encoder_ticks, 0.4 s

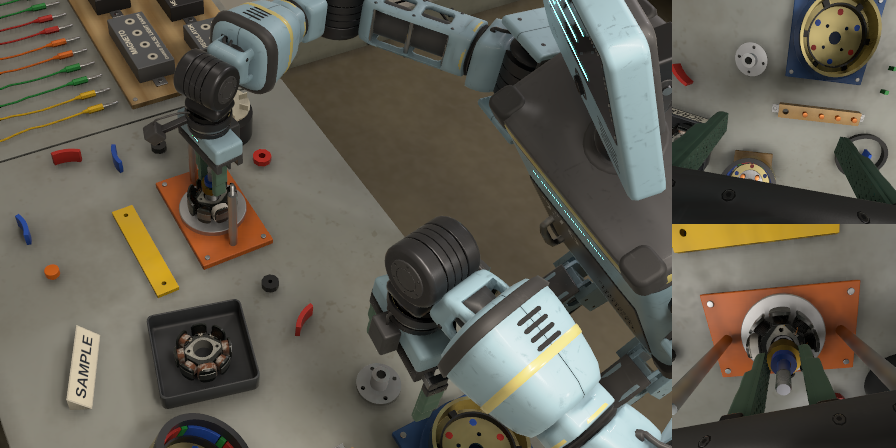R joints 123 55 -86 89 90 -95 -160, 563 -363 86, 0 0 -100, 25 -97 0, 31. L joints 140 30 -85 100 -73 100 -107, 486 112 217, 1 -1 -100, 0 100 -1, 110. Torso joints 317. Base. Camera 810 479 1029, -32 -56 -76, -91 40 9
3445,2677,1075,3063,3069,972,223,31,3641,2387,1082,3189,1217,3186,827,110,317,0,0,2048

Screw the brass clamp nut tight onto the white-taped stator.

3433,2678,1073,3065,3062,984,224,16,3641,2387,1082,3189,1217,3185,827,110,317,0,0,2048
